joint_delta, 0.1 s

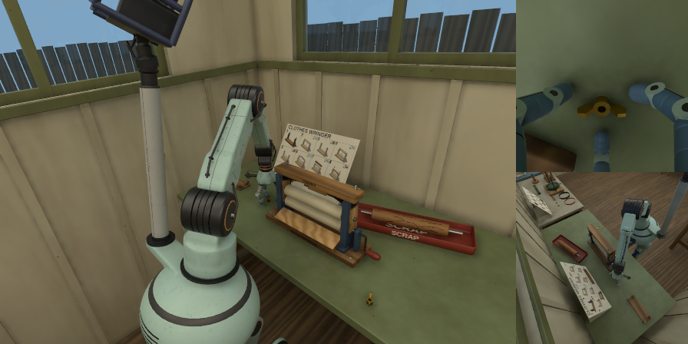R joints -31 40 95 -10 36 37, 424 278 18, 0 -1 -100, 100 3 0, 64, tips 0 -42 147, 34 20 147, -34 20 147. Torso joints 208. Base. Camera -347 -580 740, 57 68 -45, 74 -67 -8

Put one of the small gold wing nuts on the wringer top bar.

R500500500500500500485t500509500i493496500m507496500 B500500500
